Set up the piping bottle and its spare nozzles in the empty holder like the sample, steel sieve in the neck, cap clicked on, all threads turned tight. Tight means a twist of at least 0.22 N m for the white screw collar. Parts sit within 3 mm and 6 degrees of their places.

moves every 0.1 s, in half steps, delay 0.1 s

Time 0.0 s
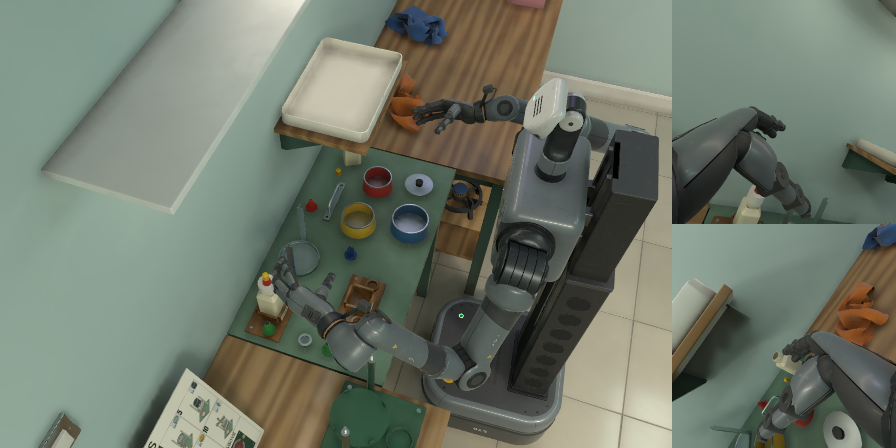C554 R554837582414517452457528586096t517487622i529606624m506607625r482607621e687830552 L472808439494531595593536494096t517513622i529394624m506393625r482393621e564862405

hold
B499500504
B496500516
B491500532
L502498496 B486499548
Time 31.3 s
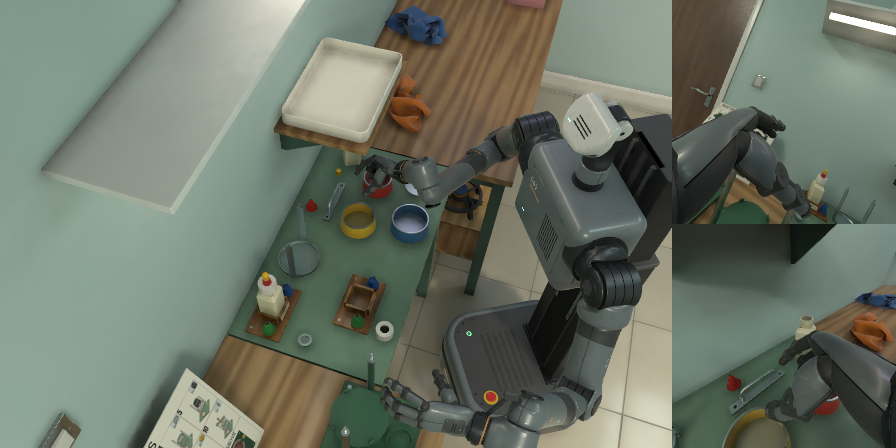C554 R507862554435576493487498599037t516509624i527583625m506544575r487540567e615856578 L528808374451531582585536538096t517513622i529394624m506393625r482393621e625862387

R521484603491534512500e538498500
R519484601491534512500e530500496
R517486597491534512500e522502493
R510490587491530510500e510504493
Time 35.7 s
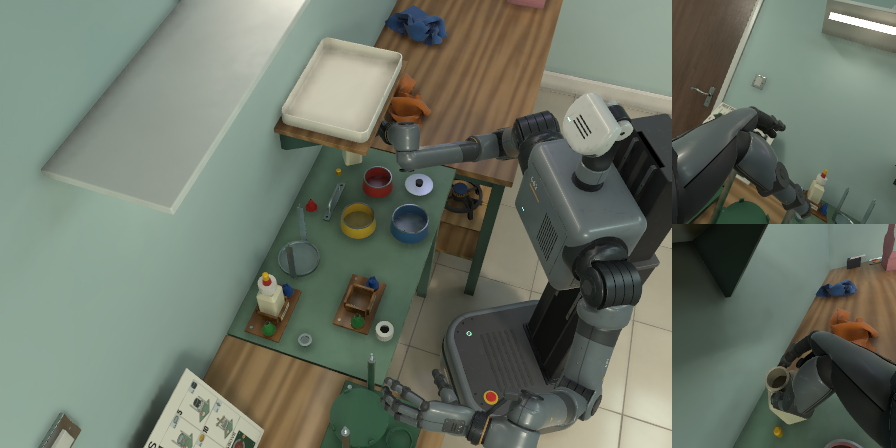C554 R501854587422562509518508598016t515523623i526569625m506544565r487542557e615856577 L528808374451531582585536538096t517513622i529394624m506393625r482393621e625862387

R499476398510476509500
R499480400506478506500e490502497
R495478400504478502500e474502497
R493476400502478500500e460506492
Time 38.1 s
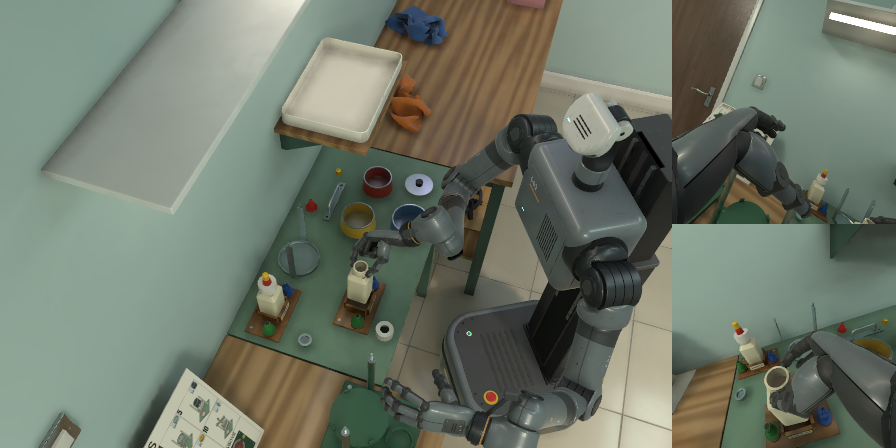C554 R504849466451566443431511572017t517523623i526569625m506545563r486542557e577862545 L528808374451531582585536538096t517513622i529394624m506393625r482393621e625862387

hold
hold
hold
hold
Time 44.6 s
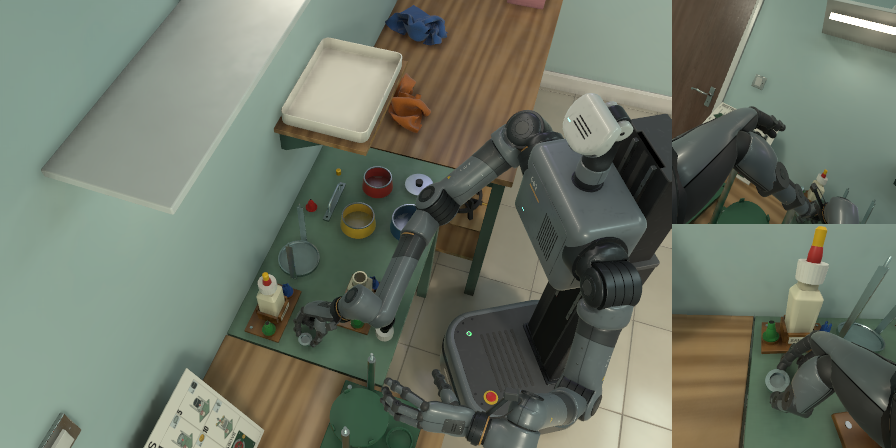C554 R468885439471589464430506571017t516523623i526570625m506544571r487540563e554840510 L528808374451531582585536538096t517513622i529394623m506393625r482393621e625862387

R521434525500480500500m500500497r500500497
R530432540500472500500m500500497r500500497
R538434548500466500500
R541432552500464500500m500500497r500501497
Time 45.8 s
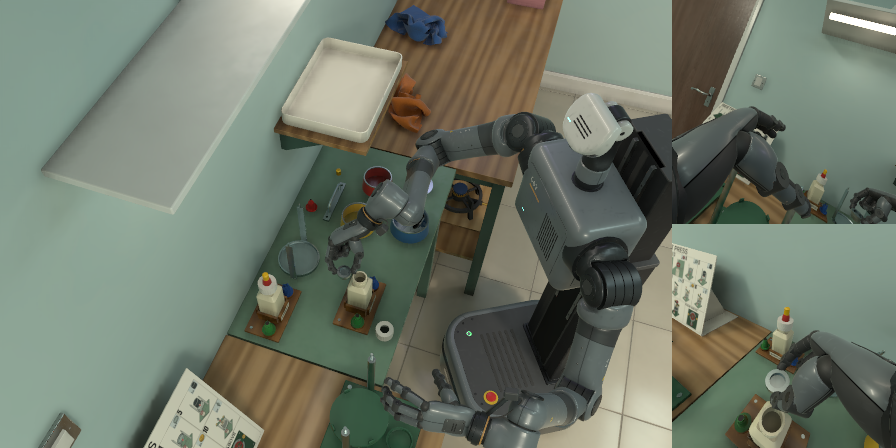C554 R495847469501589454401506508017t516523623i526569624m506545563r487542557e559840563 L528808374451531582585536537096t517513622i529394624m506393625r482393621e625862387

R540504532500476500500
R527512519500482498500
R513514511500488498500
R506512506
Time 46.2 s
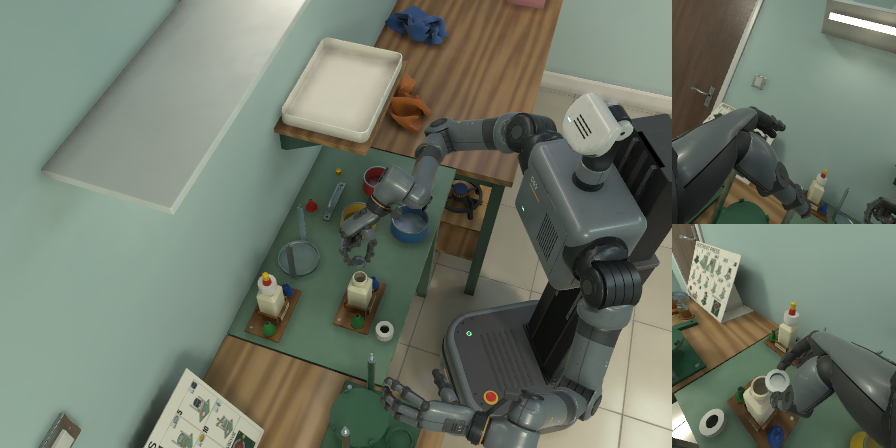C554 R501849474508589454400506494017t516523623i526569624m506545563r487542557e565840571 L528808374451531582585536538096t517513622i529394624m506393625r482393621e625862387

R502506502
R500502500
hold
hold
hold
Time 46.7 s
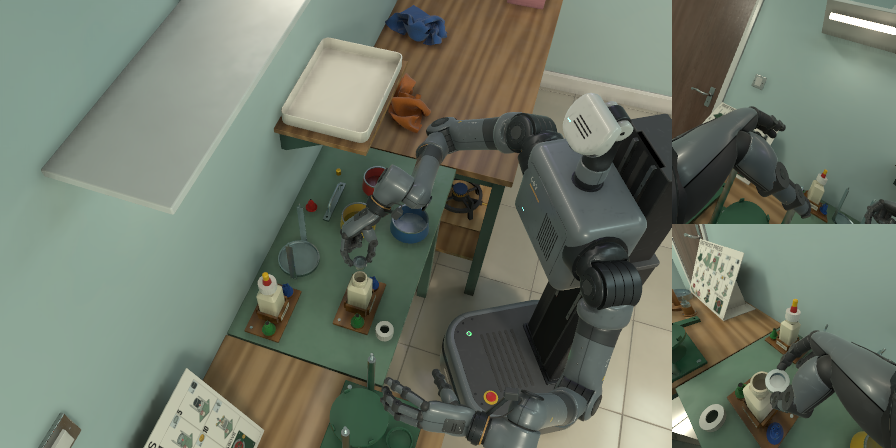C554 R502850474508589454400506494017t516523623i526569624m506545563r487542557e566840571 L528808374451531582585536538096t517513622i529394624m506393625r482393621e625862387

hold
R499500482
R498500466498500498500
R498504466498500496500
R499508474
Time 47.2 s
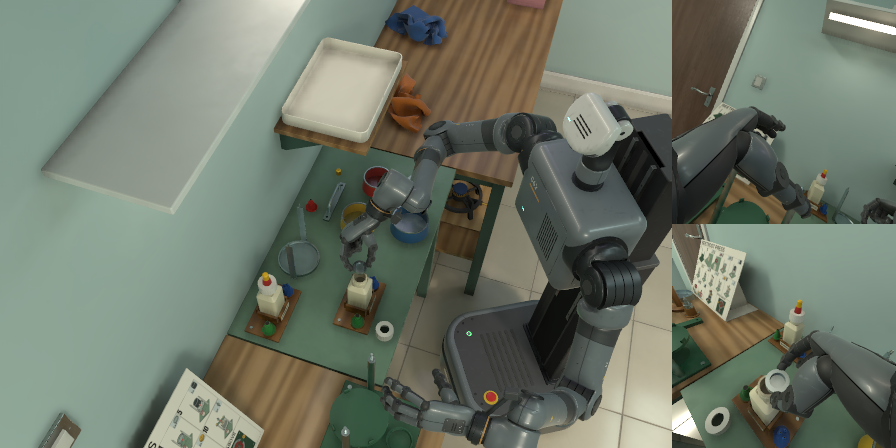C554 R501850469510588454400508494017t516523623i526569624m506545563r487542557e563841567 L528808374451531582585536538096t517513622i529394624m506393625r482393621e625862387

R501510486t504512498r500501499
R500510496
R500510500
R500510500
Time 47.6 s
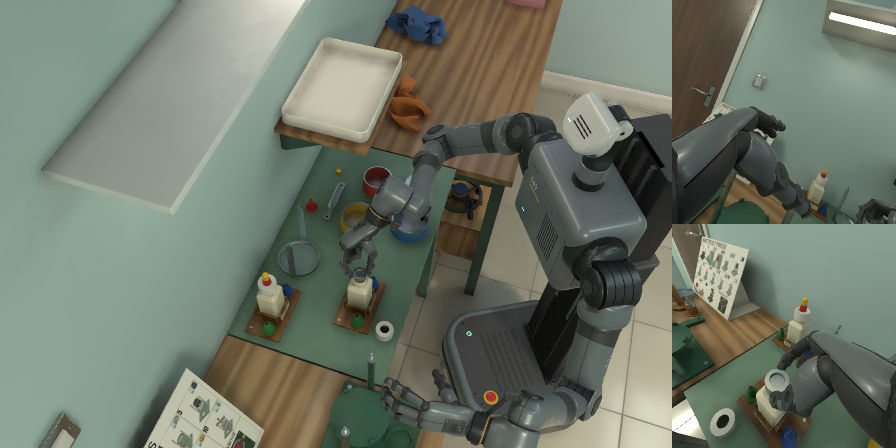C554 R501852467510588454400508494018t517523623i526569624m506545563r486543556e563842565 L528808374451531582585536538096t517513622i529394624m506393625r482393621e625862387

R500510500
R500510500
R500510500
R500510500
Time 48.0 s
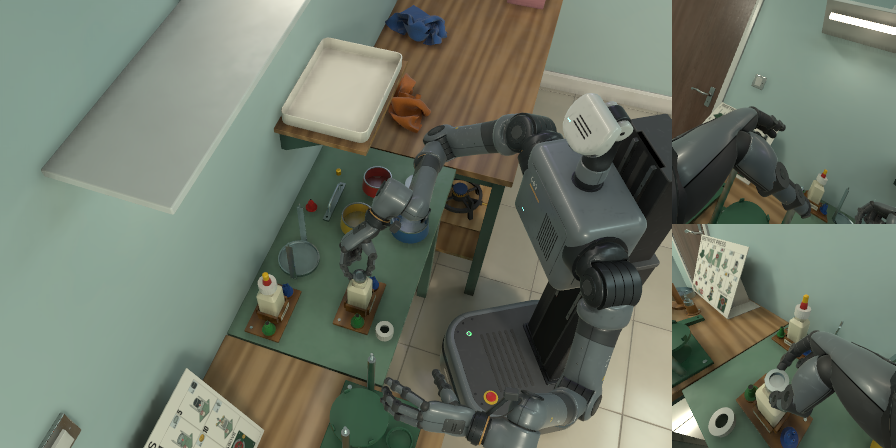C554 R501854467510588454400508494018t517523624i526569624m506545563r486543556e564843565 L528808374451531582585536538096t517513622i529394624m506393625r482393621e625862387

hold
hold
Rt501512498
hold
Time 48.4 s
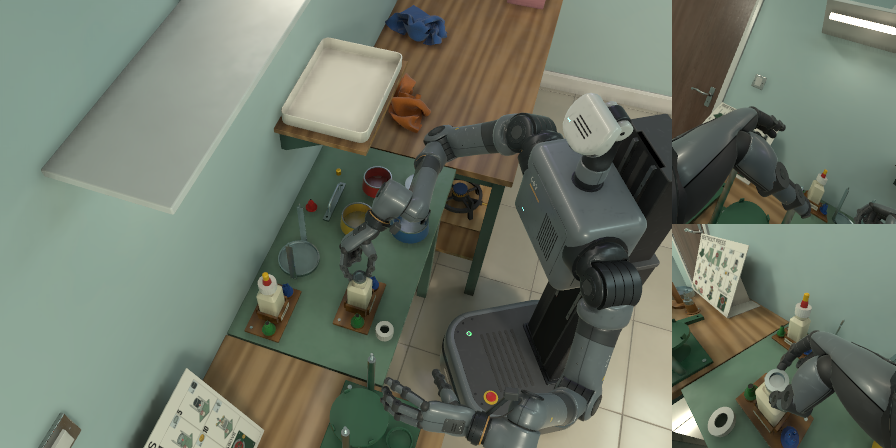C554 R501855467510588453400508494018t517523624i526569624m506545563r486543556e564843565 L528808374451531582585536538096t517513622i529394624m506393625r482393621e625862387

Rt501509498i499492498
Rt501503500i500497500
R500500500500502498500t501499500i500501500
Rt501498500i500501500
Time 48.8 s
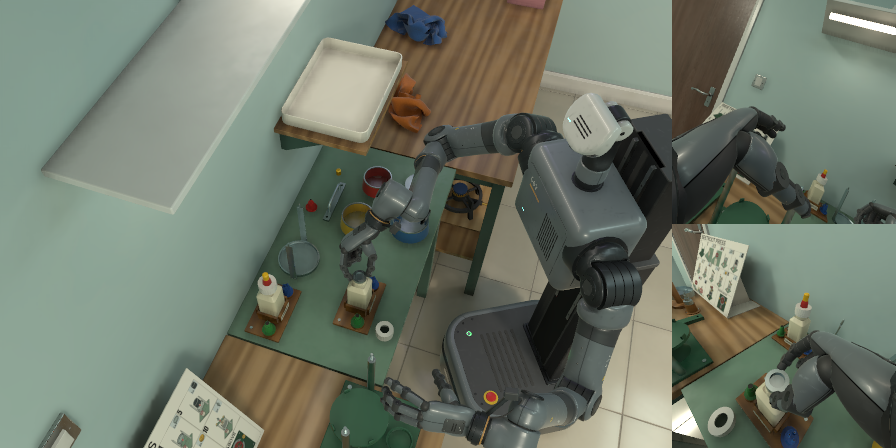C554 R501855467510588454400508494019t517523624i526570625m506545563r486543556e564843565 L528808374451531582585536538096t517513622i529394624m506393625r482393621e625862387

R500498502500504500500i500502500
R500488504t500498500i500502500
R500480508500504500500t500494500i500506500m500500502r500499502
R497474520500508500500t500493500i501506500m500499505r500499505
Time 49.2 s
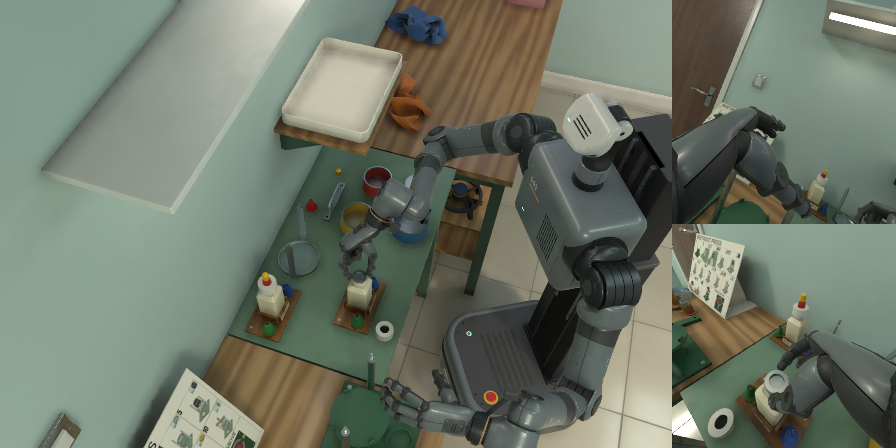C554 R501853468509588453400509497024t517519624i526574625m506545564r486543557e563843565 L528808374451531582585536538096t517513622i529394624m506393625r482393621e625862387

R494476532500514500500m500500506r500499505
R492490548500522500500m500500506r500499505
R487508561502530500500m500500506r500499505
R484520571502534502500m500499505r500499504e530502532
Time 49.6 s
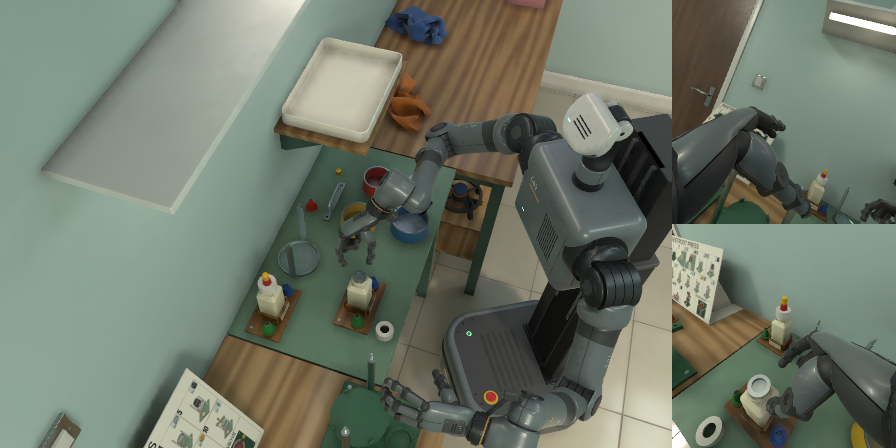C554 R499850475503588452401509510031t517514624i526578625m506545570r487542562e565842568 L528808374451531582585536538096t517513622i529394624m506393625r482393621e625862387

R484528573502534502500r500499503
R484530577500534500500m500500502r500499502
R482528579500536500500m500500501
R482526581502536500500
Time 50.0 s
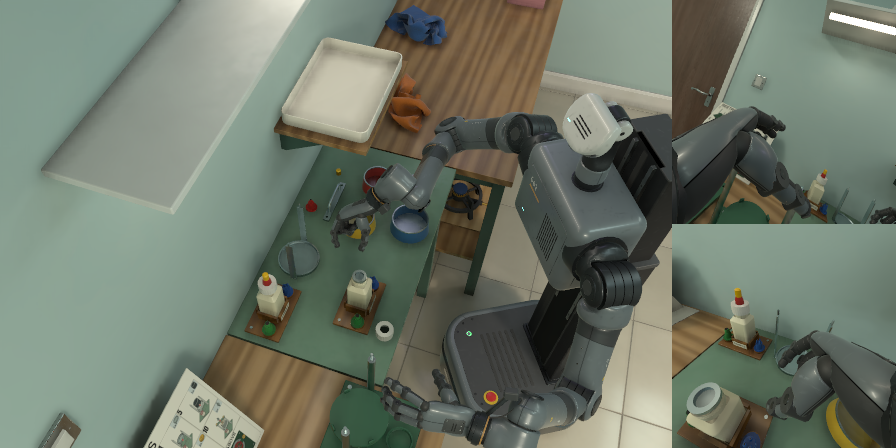C554 R495857494489588454408508538031t517514624i526578625m506544575r487540566e575844576 L528808374451531582585536538096t517513622i529394623m506393625r482393621e625862387

R482526583502536500500e531500522
R482530581502536500500e531500522
R482534583502536502500e529502518
R482532581502534502500
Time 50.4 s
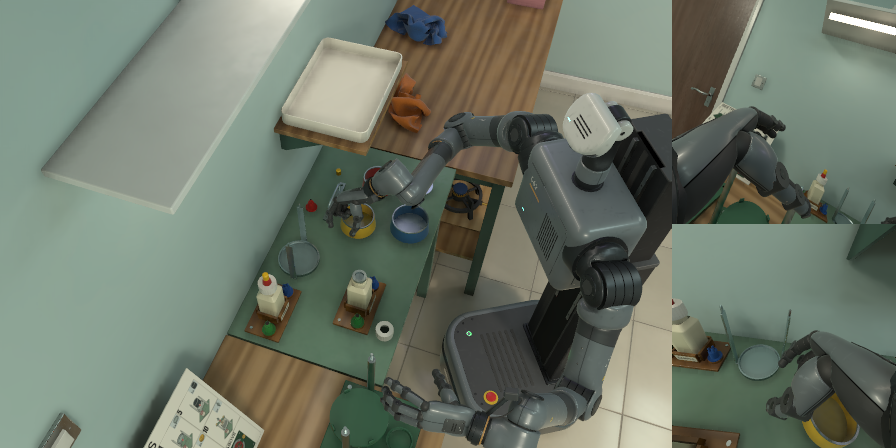C554 R490863512476589460421507561031t517514624i526578625m506544575r487540567e581844580 L528808374451531582585536538096t517513622i529394624m506393625r482393621e625862387

R482530581502536502500
R480526577502536500500
R476518577502536498500
R472510575502534498500e494498498
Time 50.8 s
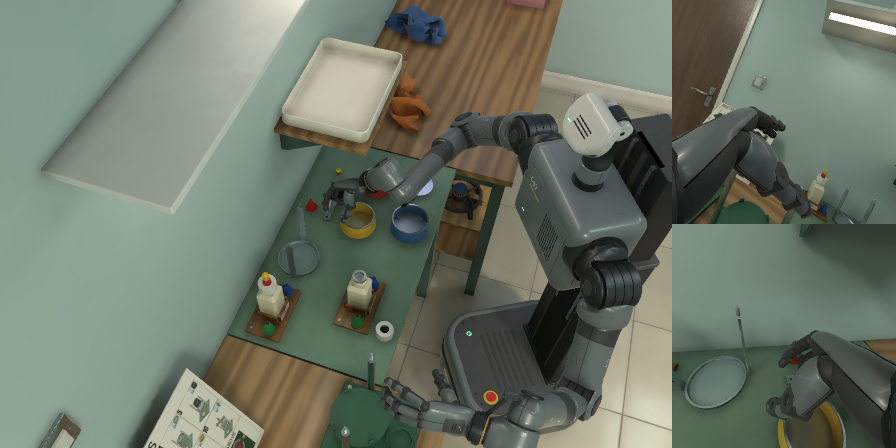C554 R485869530467589468440506580031t517514624i526578625m506544575r487540567e585846581 L528808374451531582585536538096t517513622i529394624m506393625r482393621e625862387

R472506571500532498500e488494497
R473506559500528496500e484496495
R476508547500524496500
R478512531502516498500
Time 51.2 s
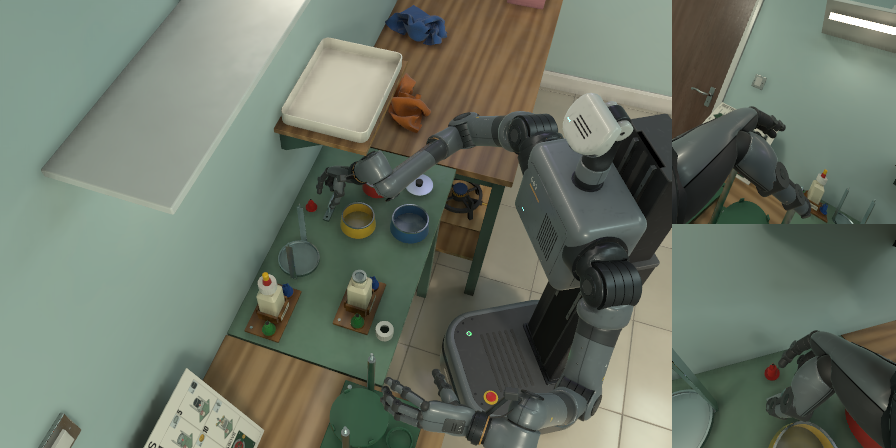C554 R479870543463590476458507591031t517514624i526578625m506544575r487540567e582845580 L528808374451531582585536538096t517513622i529394624m506393625r482393621e625862387

R485514517502510500500
R492510508
hold
hold
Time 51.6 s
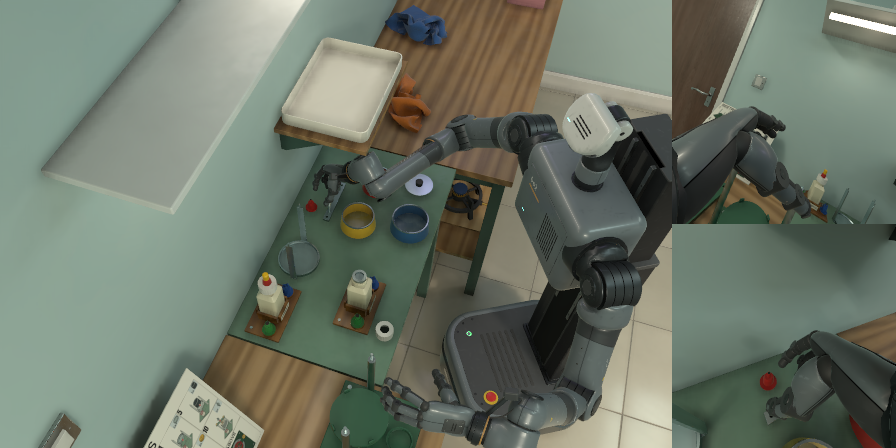C554 R477872546462590478462507592031t517514624i526578625m506544575r487540567e581846579 L528808374451531582585536538096t517513622i529394624m506393625r482393621e625862387

hold
hold
R488514507t500505500i500495500
R475528515
R469538518t500505500
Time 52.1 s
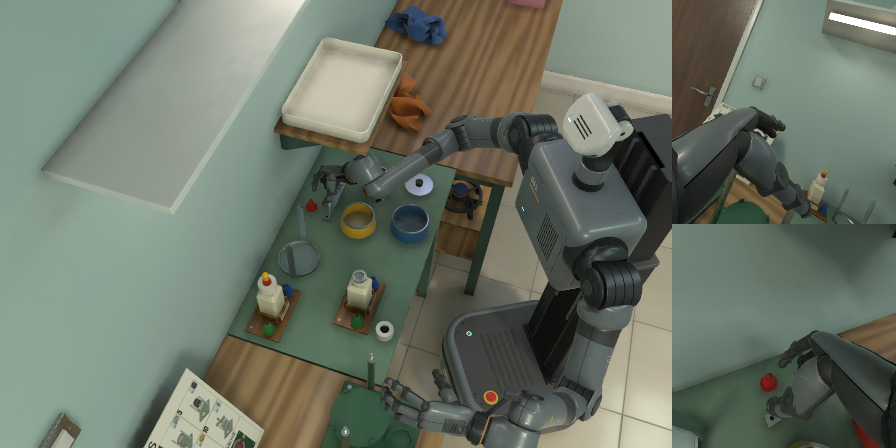C554 R474875547462590478462507592026t517517624i526575625m506544575r487540567e580846578 L528808374451531582585536538096t517513622i529394624m506393625r482393621e625862387

R471542519t500501500i500499500
R479542511t500504500i500496500m500500499r500500499
R488540503t500501500i500498500m500500501r500501500
R494532498t500503500i500498500m500500499e498502494
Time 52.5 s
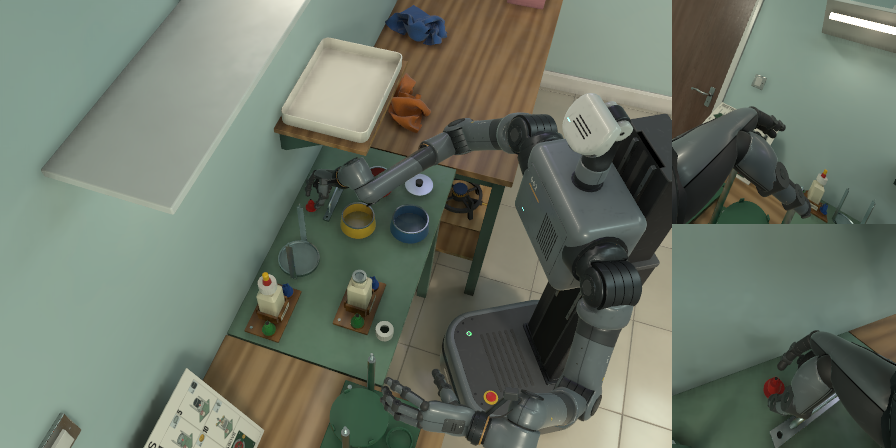C554 R469884550462590478462507592021t517520624i526571625m506544575r487540566e579847576 L528808374451531582585536538096t517513622i529394624m506393625r482393621e625862387

R496522498t499501500m500500501r500500501
R498512500
Ri500501500
hold
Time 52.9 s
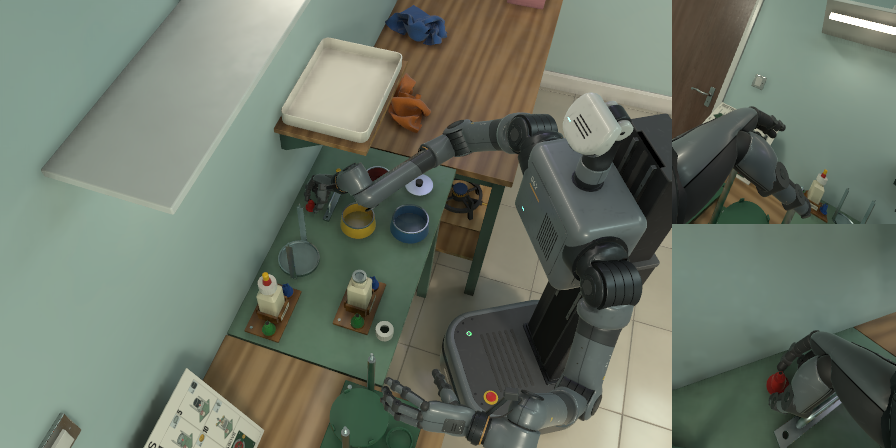C554 R469888549462590478462507592020t516521624i526572625m506544575r487540567e579847575 L528808374451531582585536538096t517513622i529394624m506393625r482393621e626862387

hold
R500500500
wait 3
R502498500t500506500i499495500
Rt500512500i499490500
Rt500512500i499489500
Rt501502499i500498499m500500499r500500499
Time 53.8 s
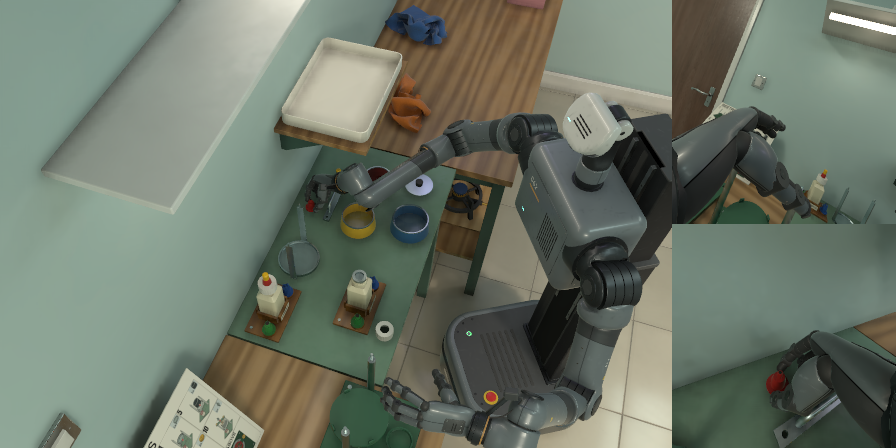C554 R469888549462590478462507592010t516528624i525565625m506544575r487540567e579847575 L528808374451531582585536538096t517513622i529394624m506393625r482393621e626862387

Rt501505498i500495498m500500498r500500498
R500498500t501509497i499491497m500500497r500500497
R502484498500498500500t501510498m500500497r500500497
R504468492500494500500t501509498m500500497r500500497
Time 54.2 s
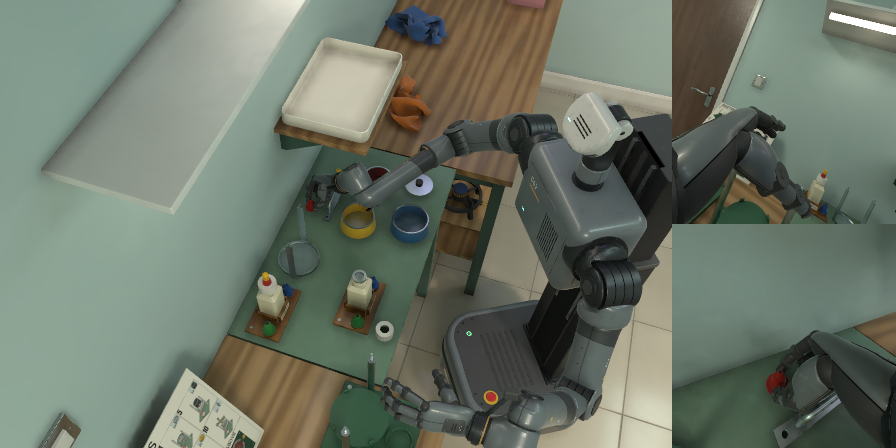C554 R469887549462590478462507592007t516530623i525563624m506544574r487540565e579847575 L528808374451531582585536538096t517513622i529394624m506393625r482393621e626862387

R515456473500484500500t502509498i499491498m500500497r500500497
R525452451500474500500i499491497m500500497r500500497
R531456436502466500500m500500497r500500497e511488521
R536464426502462502500e511488521
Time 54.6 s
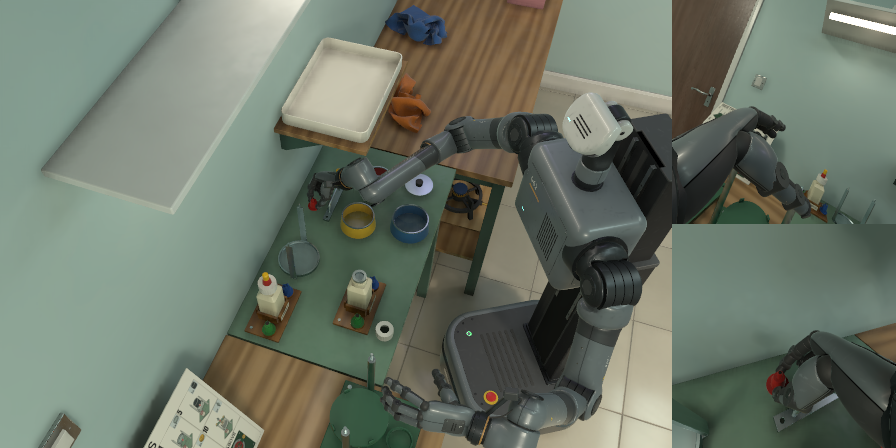C554 R472879543465590474452506588006t516531623i525563625m506544570r487540561e580846578 L528808374451531582585536538096t517513622i529394624m506393625r482393621e626862387

R538470422500462502500m500500497r500501497e509492515
R540470420500462500500e506494508
R540466418500462500500e502494506
R540464418500462502500m500500497r500501499e496492504
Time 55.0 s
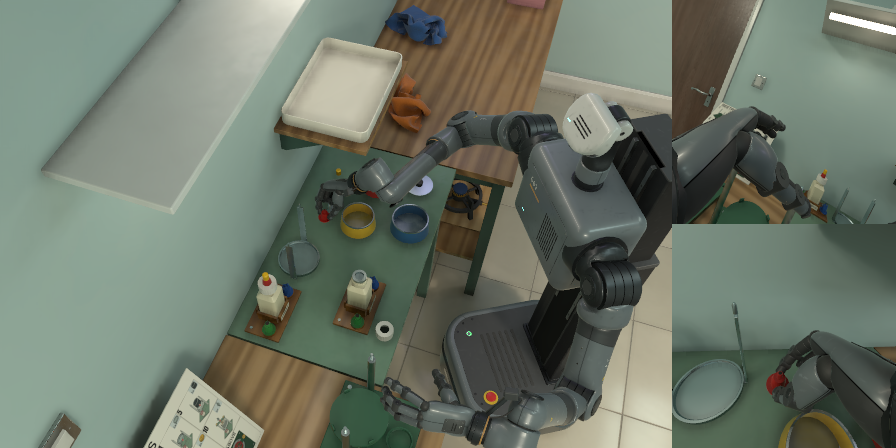C554 R482871524473590465427505568006t516531623i525563624m506544566r487541558e582844581 L528808374451531582585536538096t517513622i529394624m506393625r482393621e625862387

R538462418500462502500e490492501
R538460418500462500500e482492497
R534458420500462500500e476490493
R530458421500462500500e471488488
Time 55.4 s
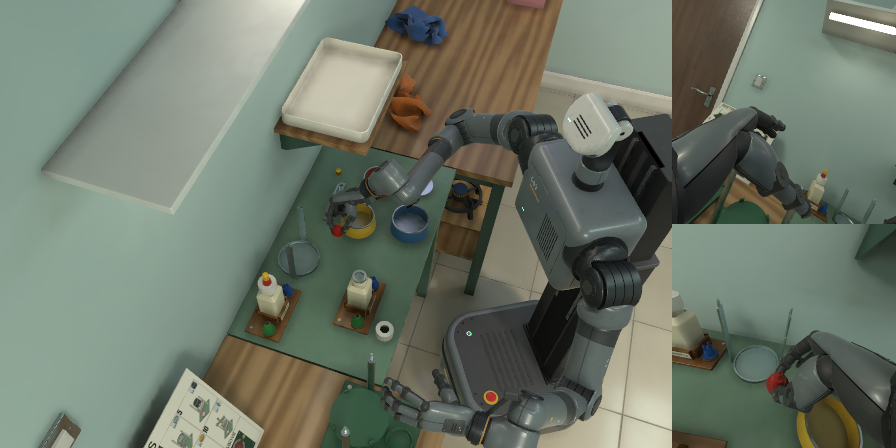C554 R491862506483590460411504545006t516531623i525563624m506544564r487542557e579842581 L528808374451531582585536538096t517513622i529394624m506393625r482393621e625862387

R524458423500462498500e465488486
R522460425500462498500e461488482
R518460427500462498500e459486478
R516460431500462498500
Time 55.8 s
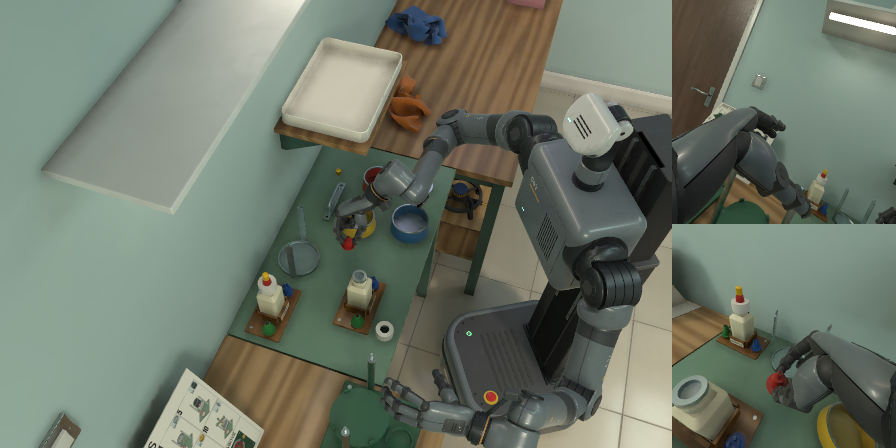C554 R496854490496590457402504519006t516531623i525563624m506544563r487542557e570839577 L528808374451531582585536538096t517513622i529394624m506393625r482393621e625862387

R514462433500464498500
R513468439498466498500
R511476448498468498500
R506486460500474498500
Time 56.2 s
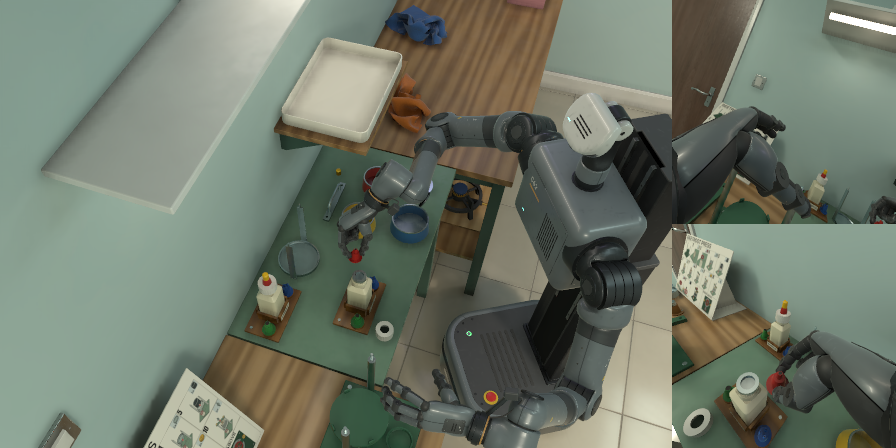C554 R500846475509590458400506492006t516531623i525563624m506544563r487542557e562836571 L528808374451531581585536538096t517513622i529394624m506393625r482393621e626862387

R503498474500482498500
R503504484498488500500
R500506494
hold
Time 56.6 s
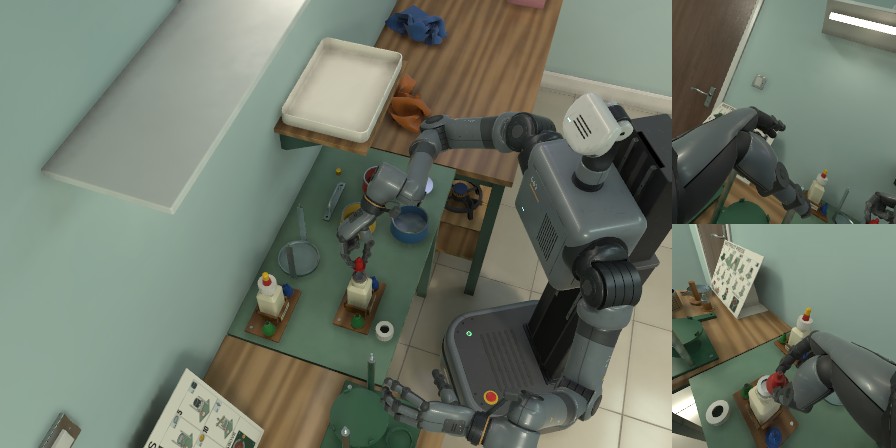C554 R501846470514590459402506480006t516531623i525563624m506544563r487542557e561836569 L528808374451531582585536538096t517513622i529394624m506393625r482393621e625862387

R500502500500500500500
hold
hold
Rt503510498m500501500r500501499
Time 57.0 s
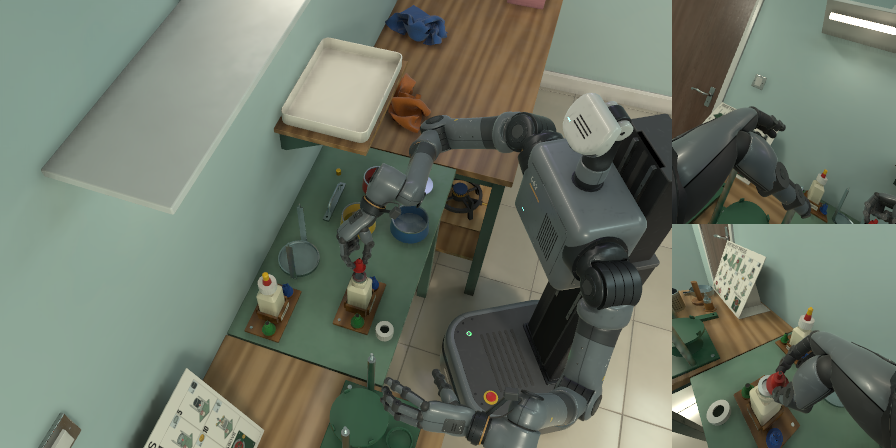C554 R501846470514590459402506479006t516531623i525563624m506544563r487542557e561836569 L528808374451531582585536538096t517513622i529394624m506393625r482393621e625862387

hold
hold
R501504486500500496500
R501508476502500494500
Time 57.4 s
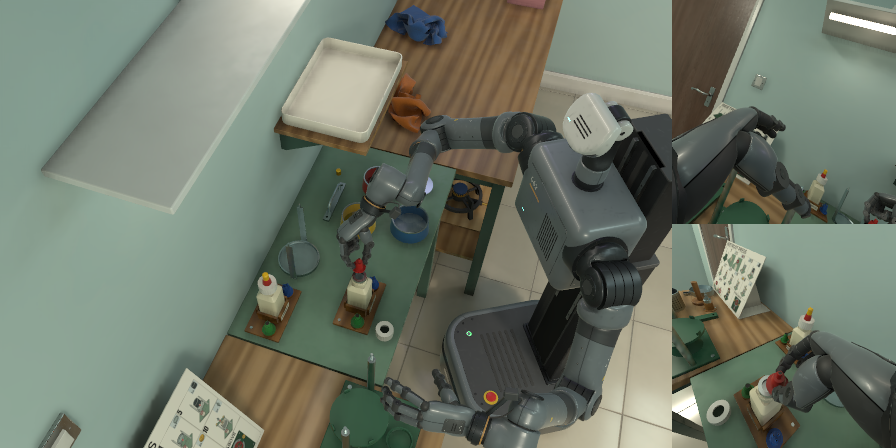C554 R501846469515590459402507480006t516531624i525563624m506545563r486543556e560836568 L528808375451531582585536538096t517513622i529394624m506393625r482393621e625862387

R501512480
R498512492500500498500
R500512498
R500510500
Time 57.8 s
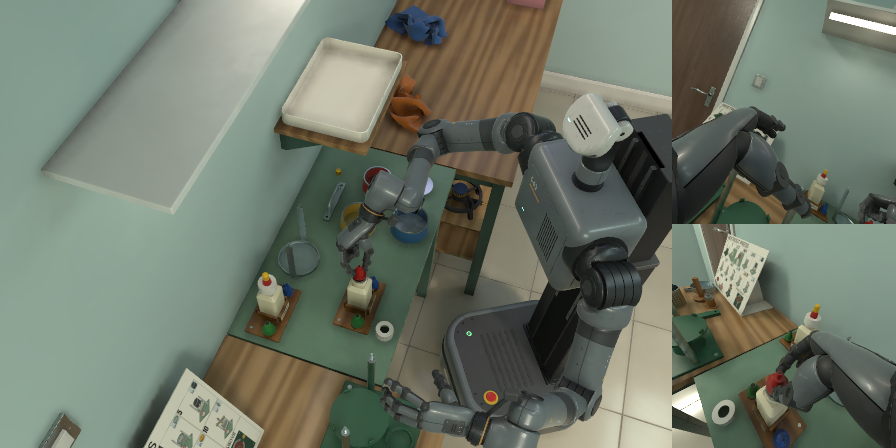C554 R501849466517590460403510479006t516531624i525563624m506545563r486543556e559837566 L528808374451531582585536538096t517513622i529394624m506393625r482393621e625862387

R500510500
R500510500
hold
hold
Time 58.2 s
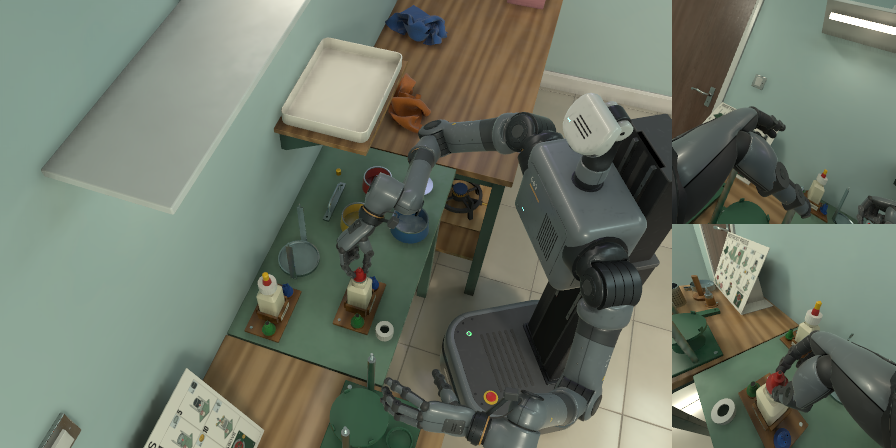C554 R501851466517590459403510479006t516531624i525563624m506545563r486543556e560838566 L528808374451531582585536538096t517513622i529394624m506393625r482393621e625862387

Rt502507498i500493498
R500500500500498500500t501502499i500498499
R500500500500496500500t500499500i500501500
R500498500t500499500i500501500
R500490502500498500500t500498500i500502500
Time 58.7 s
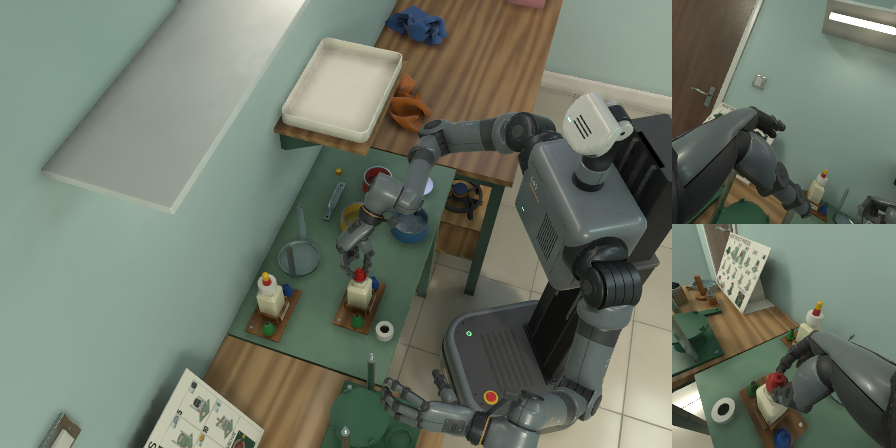C554 R501851466518590460403510478009t516530624i525564624m506545563r486543556e560837566 L528808374451531582585536538096t517513622i529394624m506393625r482393621e625862387

R498480504t500498500i500502500
R498474506t500493500i500506500m500500502r500499502
R498470506t500488500i501511500m500499505r500499505
R500472502502496502500t500484500i501516501m500498507r500499505
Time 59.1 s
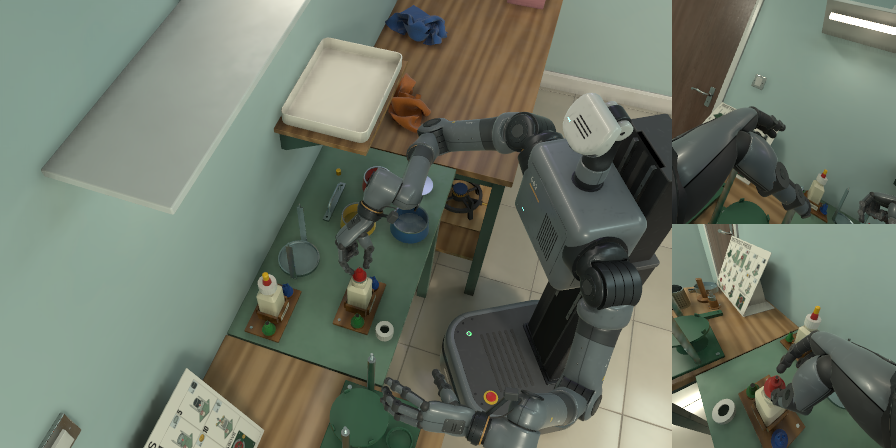C554 R501846467518590460403510477018t516523624i526571624m506545566r487542558e558835566 L528808374451531582585536538096t517513622i529394624m506393625r482393621e625862387

R502476496504494504500t500487500m500499507r500499505
R504488492504494502500m500500506r500499505
R504498492504494502500r500499504
R502502494t501498500r500499503
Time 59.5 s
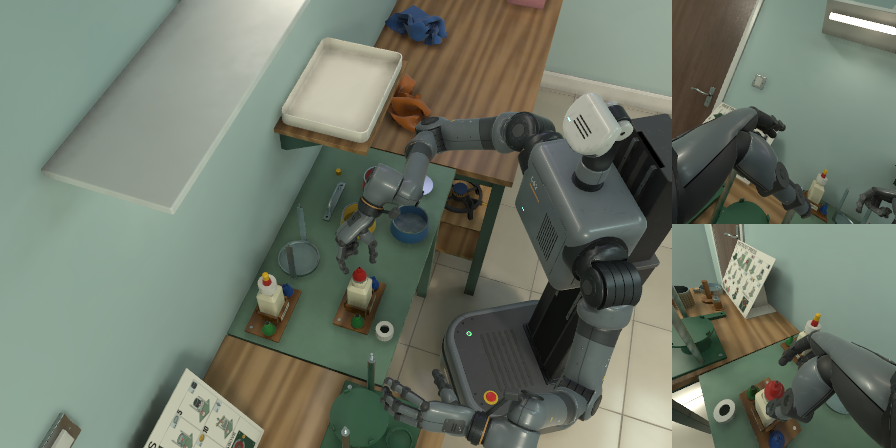C554 R501843466518591463404508473036t516510624i527583625m506543573r487541565e556834565 L528808374451531582585536538096t517513622i529394624m506393625r482393621e625862387

Rm500500501
Rm500500501r500500501
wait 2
Rt500498500i500504500m500500504
Rt500491501i501511501m500505522
Rt500484500i501515500m500527542
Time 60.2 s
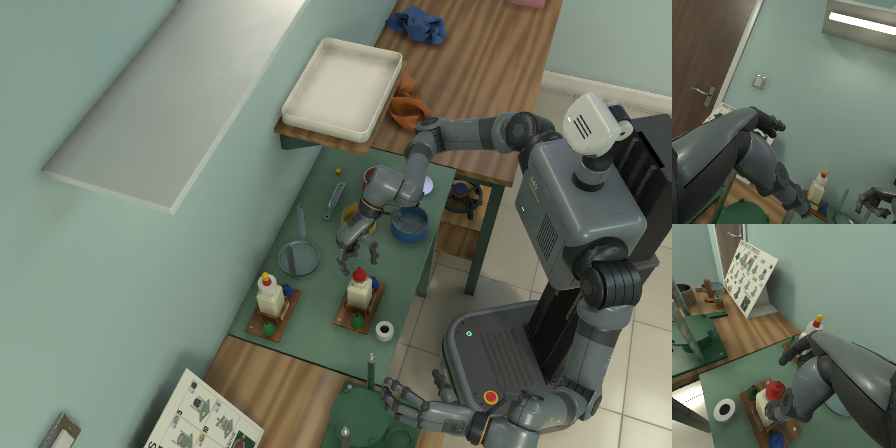C554 R501843466518591463404508473040t517508624i527585626m506543577r487541566e556834565 L528808374451531582585536538096t517513622i529394624m506393625r482393621e625862387

Rt500482498i502518497m500552543
Rt500487497i501512497m500553526
Rm500538508
Rm500519500
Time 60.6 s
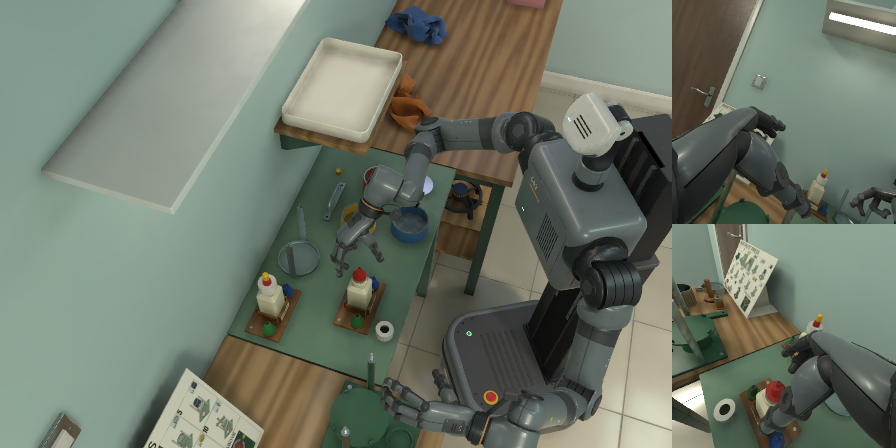C554 R501843466518591463404508473094t517489622i529605624m506595625r487541566e556834565 L528808374451531582585536538096t517513622i529394624m506393625r482393621e625862387

Ri500501500
hold
hold
hold
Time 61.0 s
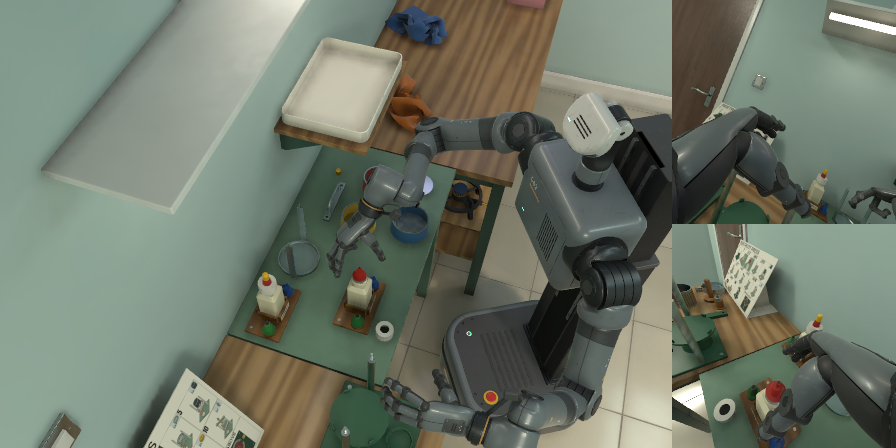C554 R501843466518591463404508473096t517487622i529606623m506607624r487541566e556834565 L528808374451531582585536538096t517513622i529394624m506393625r482393621e625862387

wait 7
R504498492502494502500t500504501i500499500m500498500
R509496482506486506500t500512502i499494501m500493500
R516496467509480511500i499489501m500487500
R522496455513476513500t500509501i499486501m500487500
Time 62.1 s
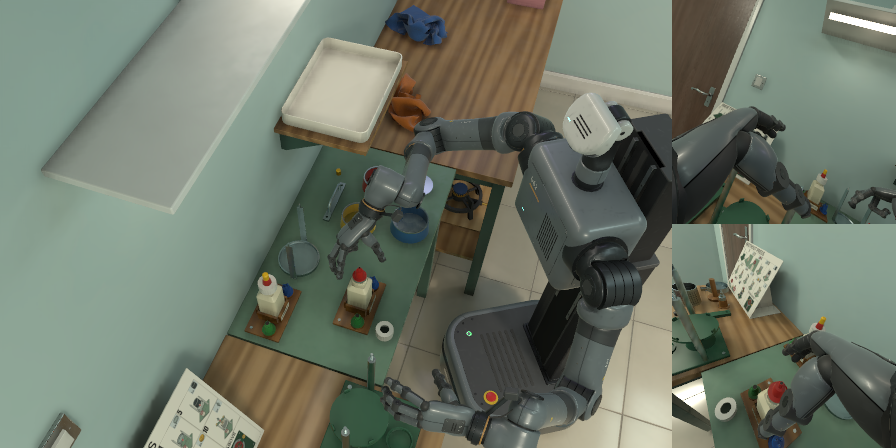C554 R502843464518592466405506468096t517492623i529604624m506605624r487541566e555833564 L528808374451531582585536538096t517513622i529394624m506393625r482393621e625862387

R527502449513472513500t500506500i499494500m500489500
R529508449513472515500t500505500i500495500m500495500
R530524454513472515500t500504500i500498500
R532540458513472515500t500509500i500495500m500497500r500500498
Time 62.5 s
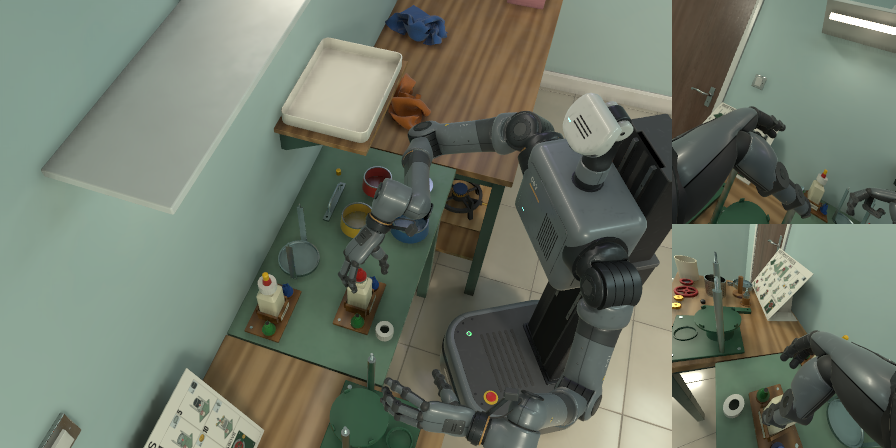C554 R508844453513597480414500448072t517503624i528591625m506590624r487541566e550831556 L528808374451531582585536538096t517513622i529394624m506393625r482393621e626862387

R530558467511472513500t500501500i500499500m500499500r500500501
R527570475511470513500r500500501e504510496
R523576485511472513500i500501500e506510502
R518572493511474513500
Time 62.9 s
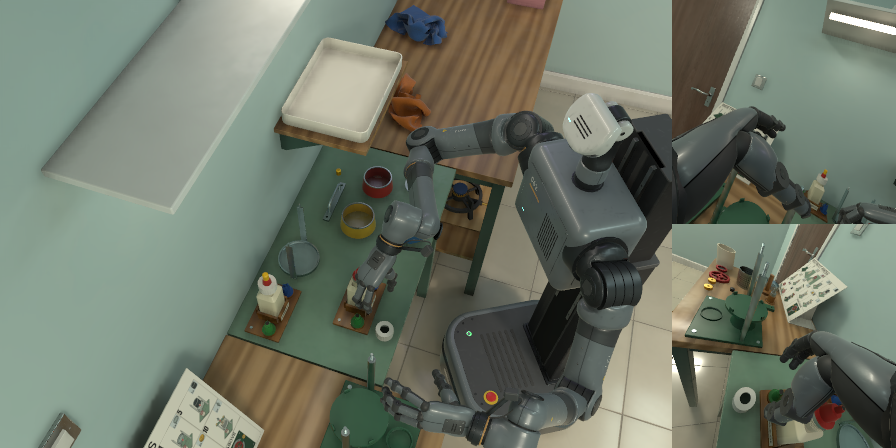C554 R514857447506599492428498431067t517505624i527589625m506589624r487540567e550833554 L528808374451531582585536538096t517513622i529394624m506393625r482393621e625862387

R514566495507478510500
R512556495506482508500
R508542496504488504500
R504528496502494502500
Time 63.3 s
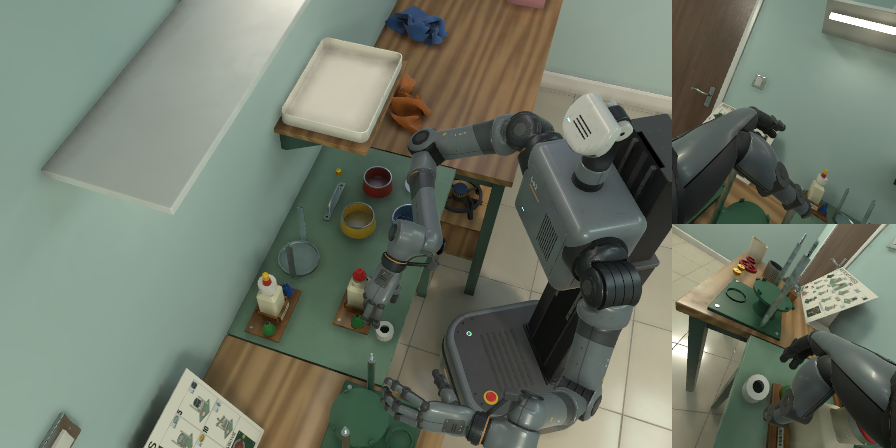C554 R517869446500600498438498421068t517505624i527589625m506589624r487541567e552835554 L528808374451531582585536538096t517513622i529394624m506393625r482393621e625862387

R502514498
R500506500
hold
R500500500
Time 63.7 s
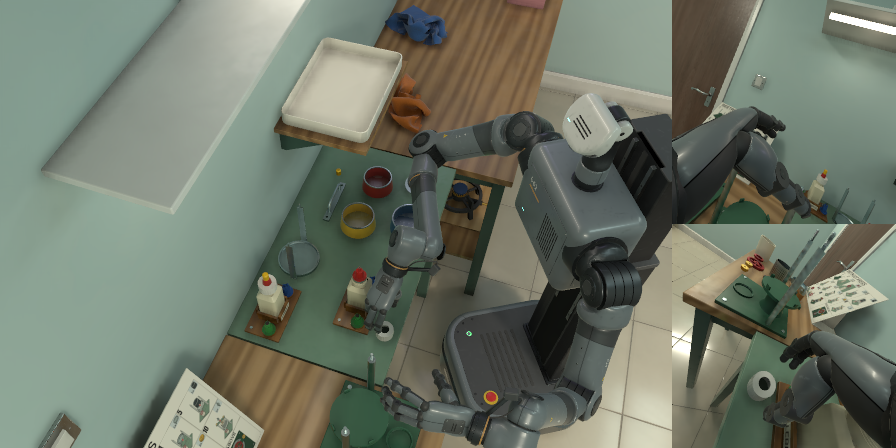C554 R517873446499600498441498420068t517505624i527589625m506589624r487541567e552836554 L528808374451531582585536538096t517513622i529394624m506393625r482393621e625862387

hold
hold
R502522492t500501500i500499500
R505544486t500505500i500497500m500498500r500500499
R505554486t500503500i500498500r500499500
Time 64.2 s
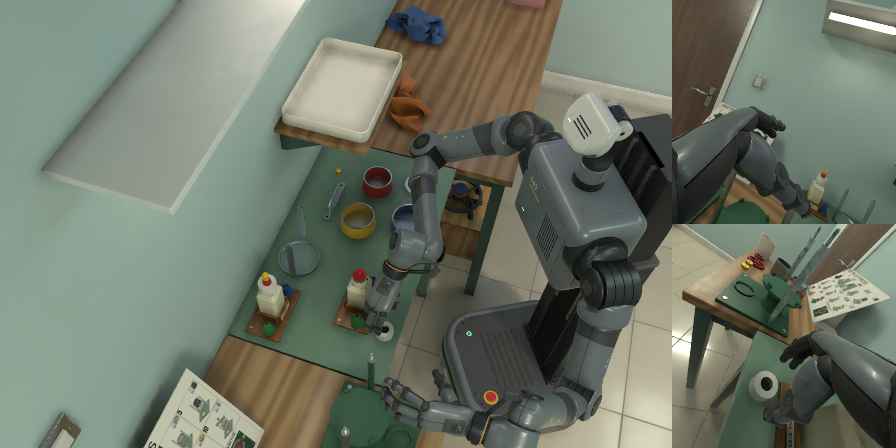C554 R518877445499600498440498420068t517505624i527589625m506589624r487541567e553837554 L528808374451531582585536538096t517513622i529394624m506393625r482393621e625862387

R502552492
R502542496t500506500i500497500m500496500r500500499
R502528498t500501500i500499500m500499500r500501500
R500514500t500505500i500497500m500497500r500500499
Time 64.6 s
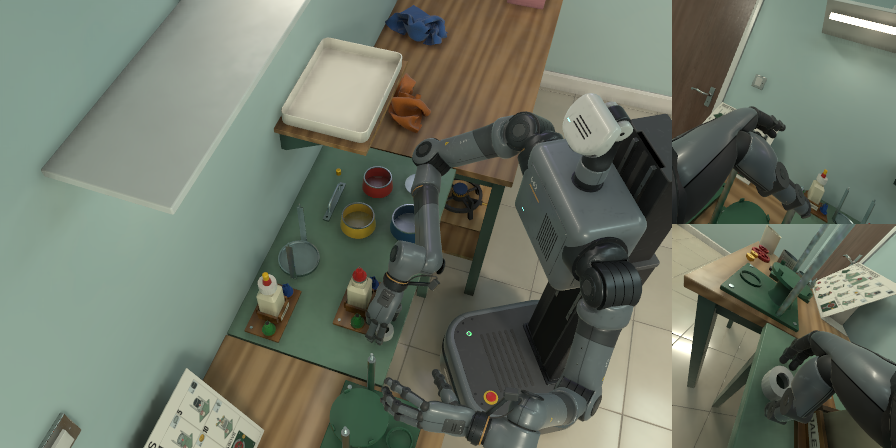C554 R518887443499600499440498420058t517511624i527586625m506585624r487540566e556842551 L528808374451531582585536538096t517513622i529394624m506393625r482393621e625862387

R500506500t500497500i500499500m500500501r500500501
Rm500500501
Rt500497500i500501500m500501500
hold
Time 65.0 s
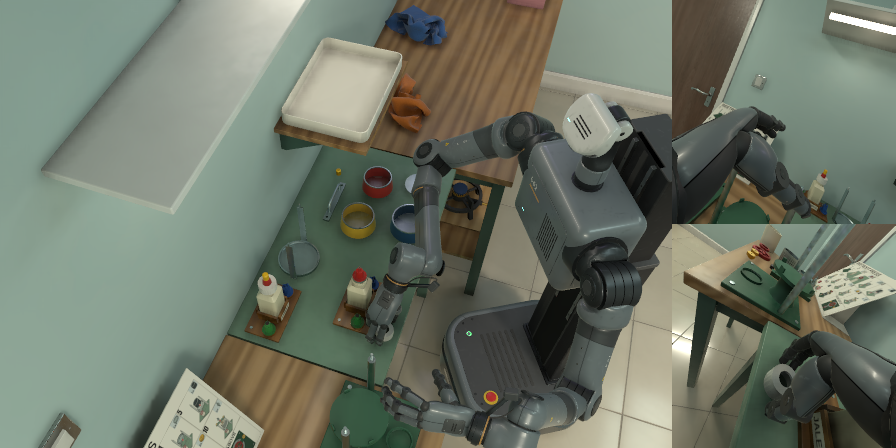C554 R518888443499600498440498420060t517508624i527585625m506585625r487540567e556843551 L528808374451531582585536538096t517513622i529394624m506393625r482393621e625862387

hold
Rt500503500i500497500m500497500
Rt500508500i499491500m500491500
Rt500512500i499488500m500488500
Rt500502500i500499500m500499500
Rt500509499i500497500m500497499r500500498
